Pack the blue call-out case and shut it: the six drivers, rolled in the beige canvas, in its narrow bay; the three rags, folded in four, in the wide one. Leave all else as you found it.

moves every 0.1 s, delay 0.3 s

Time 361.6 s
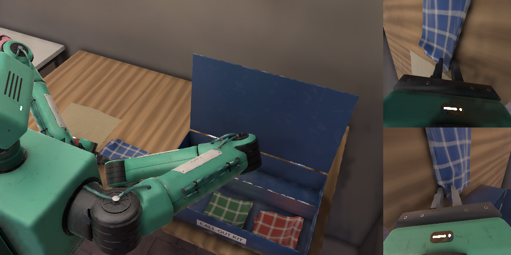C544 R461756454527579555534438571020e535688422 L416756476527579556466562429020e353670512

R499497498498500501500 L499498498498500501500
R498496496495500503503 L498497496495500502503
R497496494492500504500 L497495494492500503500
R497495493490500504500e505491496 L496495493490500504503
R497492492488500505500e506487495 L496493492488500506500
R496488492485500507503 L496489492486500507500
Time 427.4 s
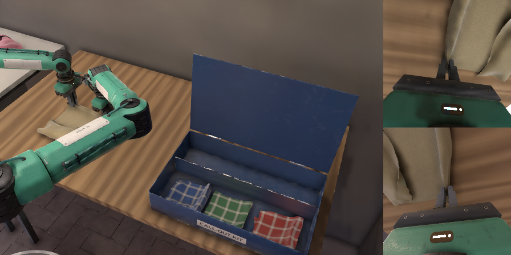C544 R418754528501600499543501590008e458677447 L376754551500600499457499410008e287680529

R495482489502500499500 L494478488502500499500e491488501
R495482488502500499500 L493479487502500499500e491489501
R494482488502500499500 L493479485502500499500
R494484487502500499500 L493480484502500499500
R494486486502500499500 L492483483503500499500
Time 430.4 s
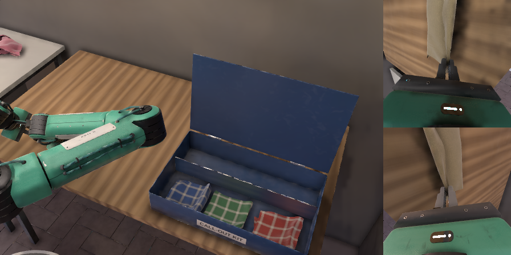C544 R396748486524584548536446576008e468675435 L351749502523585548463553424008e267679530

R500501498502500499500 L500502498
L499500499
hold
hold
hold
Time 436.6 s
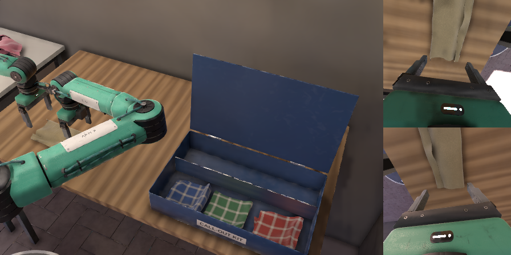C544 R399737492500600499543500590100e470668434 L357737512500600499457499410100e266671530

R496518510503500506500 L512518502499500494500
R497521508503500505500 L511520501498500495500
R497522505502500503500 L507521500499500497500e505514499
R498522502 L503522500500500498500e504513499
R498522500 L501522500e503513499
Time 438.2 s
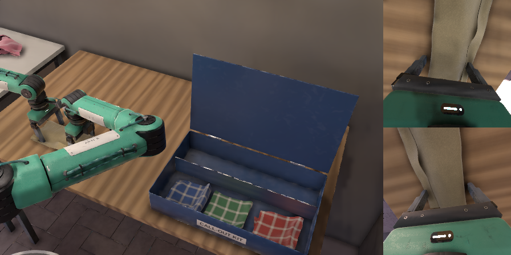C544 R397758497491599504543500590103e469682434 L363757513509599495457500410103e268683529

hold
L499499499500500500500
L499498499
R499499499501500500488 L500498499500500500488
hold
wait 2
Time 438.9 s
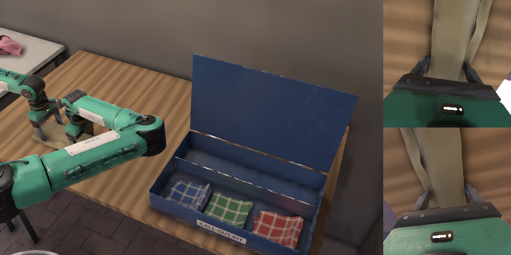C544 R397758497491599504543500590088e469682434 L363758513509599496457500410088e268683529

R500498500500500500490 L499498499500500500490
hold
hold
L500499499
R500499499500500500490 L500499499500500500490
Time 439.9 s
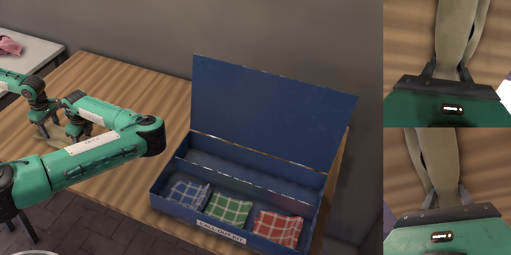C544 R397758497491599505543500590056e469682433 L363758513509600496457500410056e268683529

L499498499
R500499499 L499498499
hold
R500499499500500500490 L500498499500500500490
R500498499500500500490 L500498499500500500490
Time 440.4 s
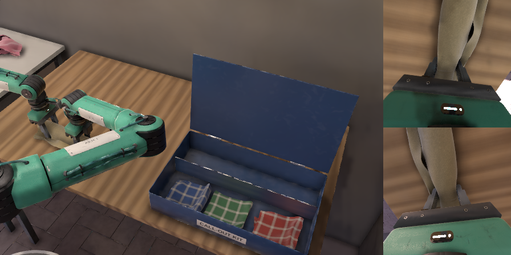C544 R397758497491599505543500590046e469682433 L363758513509600496457500410046e268683529

hold
hold
R499499499500500500490 L499499499500500500490
R499499499500500500490 L499499499500500500490
R500499499500500500490 L500499499500500500490
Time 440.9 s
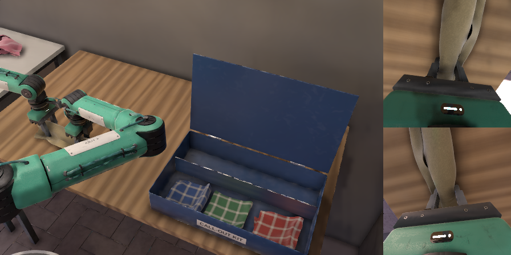C544 R397758497491599505543500590037e469682433 L363757513509600496457500410037e268683529

R500500500500501500490
R500500500500501500490
hold
hold
hold
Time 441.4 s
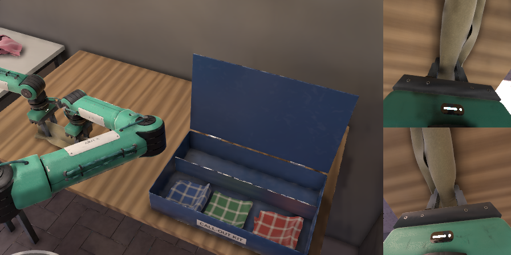C544 R397758497491599505543500590036e469682433 L363757513509600496458500409036e268683529

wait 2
R500497500 L500497500
R500493500 L500494500
R499489499 L500489499
R499485499 L499485499
R500483499500500500490e500492501 L499484500500500500490
R500483499500500500490e500492501 L500484499500500500490
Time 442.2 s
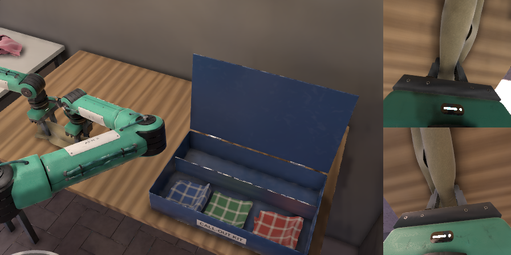C544 R397756497491599505543500590027e469681433 L363756513509600495457500410028e268683529

R499484498500500500490e500492501 L500484499500500500490
R499484498500500500490 L500483499501500500490
R499484499500500500490 L499483499501500500490
R499484499 L499484499500500499490
R500486499 L500487499
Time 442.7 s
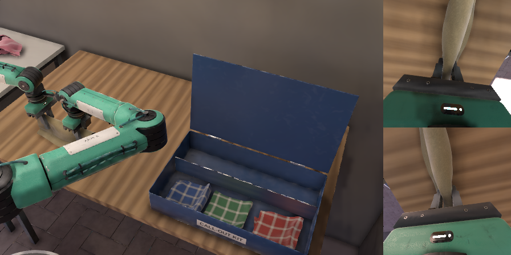C544 R397748497491599505543499590022e470676433 L363748513509600496457500410021e267679530

R500490499 L500490499
R499495499
hold
hold
hold
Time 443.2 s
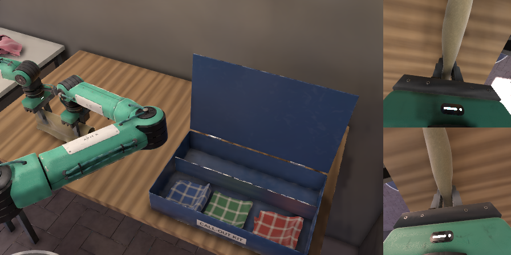C544 R397742497491599505544500590022e470673433 L363742513509599496457500410020e266676530

hold
hold
hold
hold
hold
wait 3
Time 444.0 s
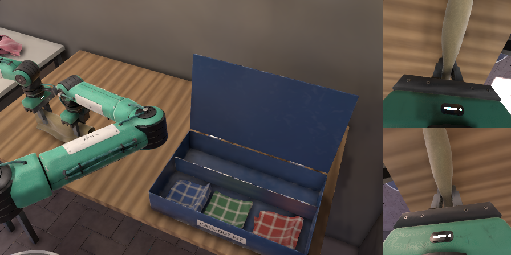C544 R397742497491599505544500590022e470673433 L363742513509599496457500410020e266676530

hold
R500492499 L500492500e503496500
R500485500 L500485500e502491501
R500477501 L500476501
R501471501e501488499 L500471501
R501466501e500482500 L501466502e501489501
R500468500e500492500 L501469501e502490500
R500470501e498488501 L501470501
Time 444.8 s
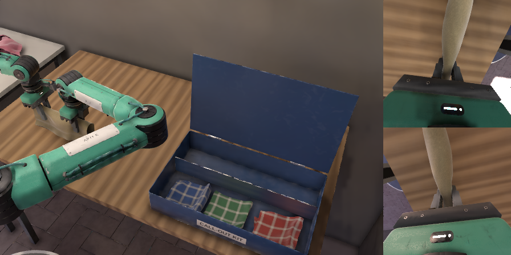C544 R397736498491599505543500590022e470672433 L363735514509599496457500410020e266673530

R501469502 L501468502
R501467502 L500468501
R500469501 L501469501
R500475500 L501475501e502489500
R500483500 L500482500e501492500
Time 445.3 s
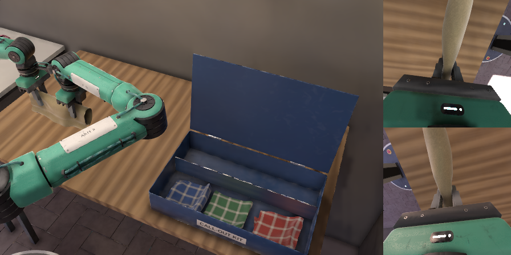C544 R398719499491599505544500590022e470662432 L364719515509599496457500410020e266665530

R500490500 L500490500e501497500
Le501502500
hold
L499498499
hold
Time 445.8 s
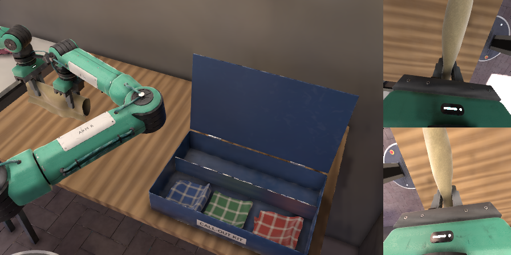C544 R398710499491599505543500590022e470656432 L364710516509599496457500410020e267659529

hold
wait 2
B500499500
B500498500
B500497500
B500496500
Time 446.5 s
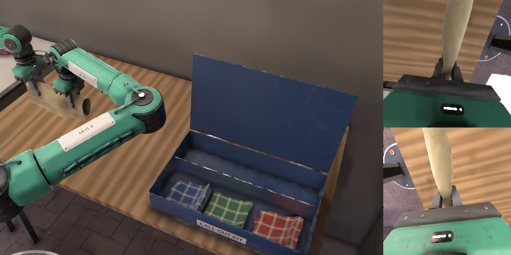C544 R398710500491599505543500590022e470657432 L364710516509599496457500410020e267659529

B501496500
B501495500
B500494500
B500494500
B501493500
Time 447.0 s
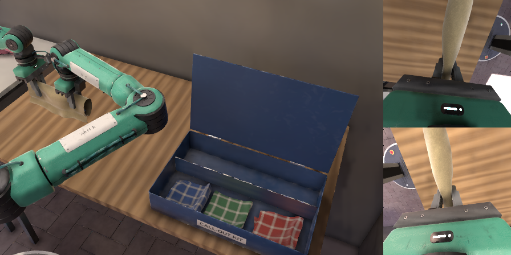C544 R400710499491599505543500590022e471657432 L366710515509599496457500410020e268660529

B501492500
B500492500
B500492500
B501491500
B501490500
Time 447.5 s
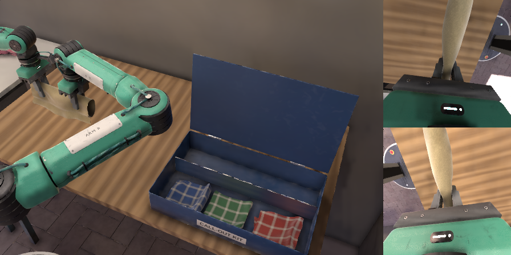C544 R403710498491599505543500590022e475657430 L369710514509599496457500410020e272659527

B501490500
B501490500
B501490500
B500490500
B500489500
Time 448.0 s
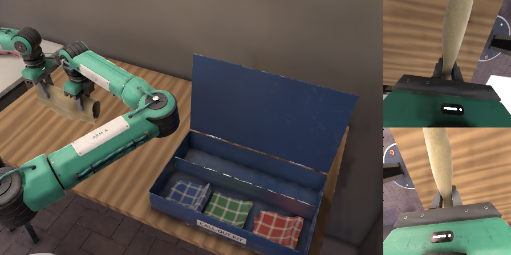C544 R408710496491599505543500590022e479657428 L374710512509599496457500410020e276660526

B501489500
B501489500
B501489500
B501489500
B501490500
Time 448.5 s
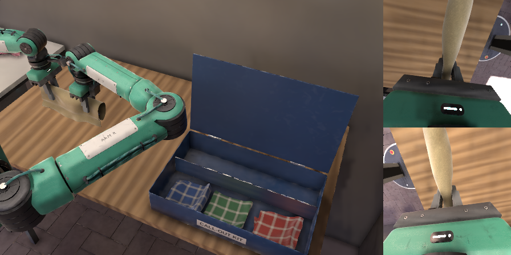C544 R413710493491599505543500590022e485657426 L379710509509599496457500410020e282659523

B501490500
B501490500
B500490500
L500498499 B500491500
B501491500
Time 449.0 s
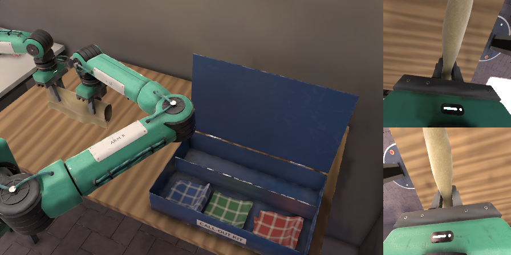C544 R419710491491599505544500590022e490657424 L385710508509599496457500410020e287659521

B501492500
B500492500
B500493500
B501493500
B501494500
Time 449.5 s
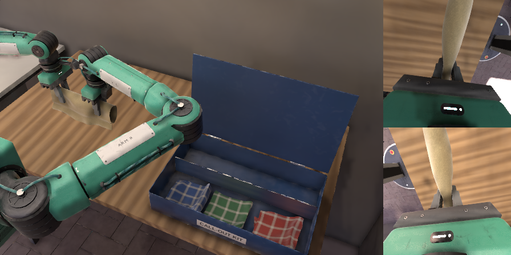C544 R423710490491599505543500590022e495657422 L389710506509599496457500410020e292659519

B500495500
B500495500
B500496500
B500497501
B500498500
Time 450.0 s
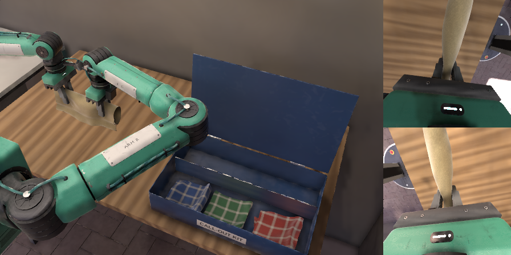C544 R427710488491599505544500590022e498657421 L393710504509599496457500410020e295659518

B501498500
hold
hold
B500499500
hold
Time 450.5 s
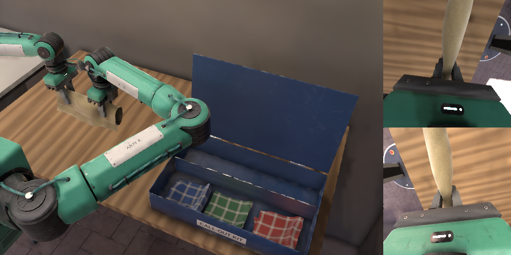C544 R428710488491599505543500590022e500657420 L394710504509599496457500410020e297659518

B500498500
B500497500
B500495500
B500495500
B500494500
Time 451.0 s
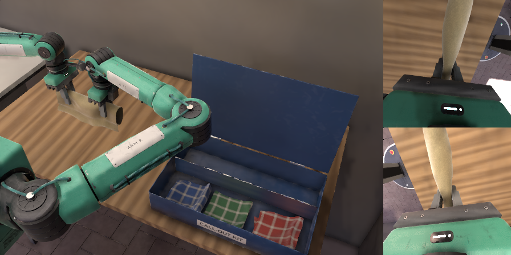C544 R428710488491599505543500590022e500657420 L395710504509599496457500410020e297659517

B501494500
B501493500
B500493500
B500492500
B501491500
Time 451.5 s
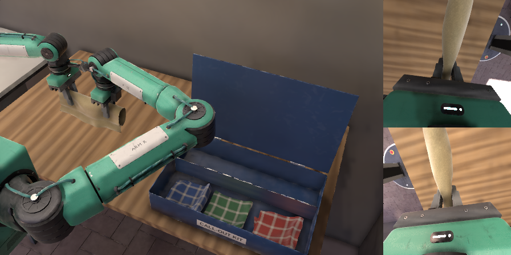C544 R431710486491599505543500590022e503657419 L397710502509599496457500410020e300659516

B501491500
B501491500
B501490500
B501489500
B500489500
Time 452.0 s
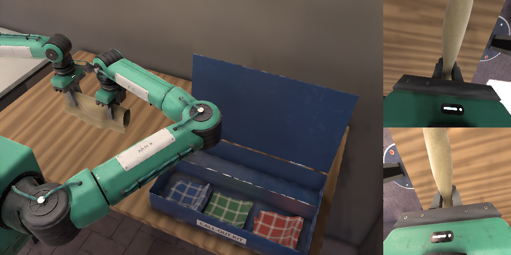C544 R435710485491599505543500590022e507657417 L401710501509599496457500410020e304659515

B500490500
B501490500
B501489500
B501489500
B501489500
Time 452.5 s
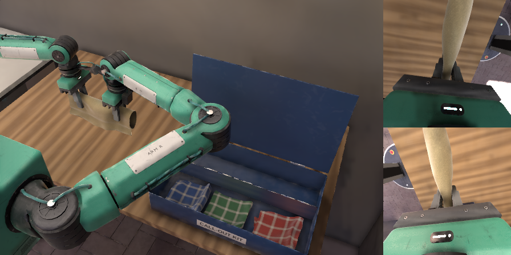C544 R441710483491599505543500590022e512657415 L407710499509599496457500410020e309659512

B501489500
B500490500
B500490500
B501490500
B501491500
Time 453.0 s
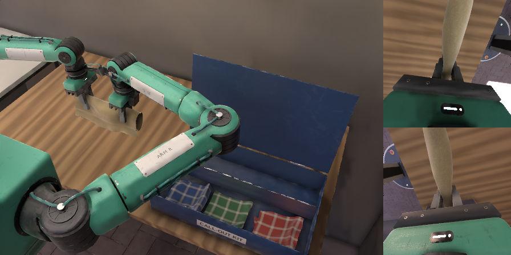C544 R446710481491599505543500590022e518657413 L412710497509599496457500410020e315659510

B501491500
B501491500
B501492500
B500493500
B500493500
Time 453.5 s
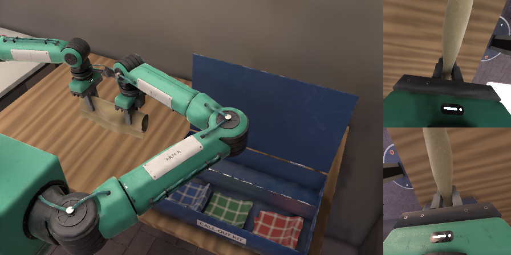C544 R451710479491599505543500590022e523657411 L417710495509599496457500410020e320659508

B500494500
B500495500
B500495500
B501496500
B501497500
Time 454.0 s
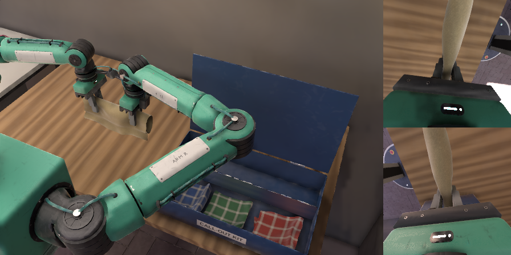C544 R455710477491599505543500590022e526657410 L421710493509599496457500410020e323659507

hold
B500498500
hold
hold
hold
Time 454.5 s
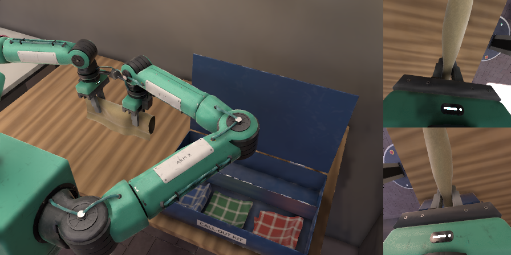C544 R457710477491599505543500590022e528657409 L423710493509599496457500410020e325659506

B500499500
B500497500
B500496500
B500496500
B500496500
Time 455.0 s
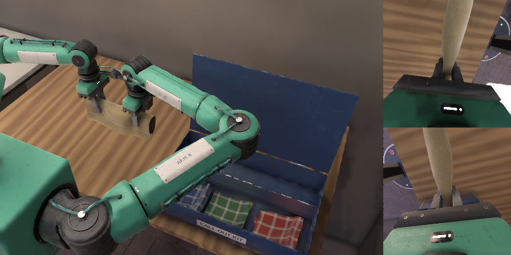C544 R457710476491599505543500590022e528657409 L423710492509599496457500410020e326659506

B501495500
B501494500
B501493501
B500492500
B500492500
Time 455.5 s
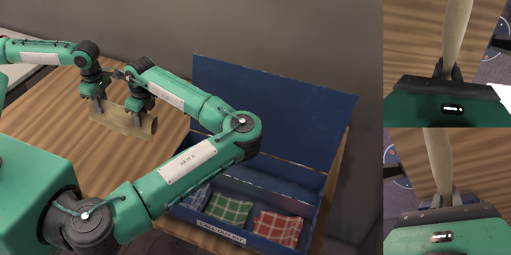C544 R459710475491599505543500590022e531657408 L425710491509599496457500410020e328659505

B500492500
B501491500
B501491500
B501491500
B501490500
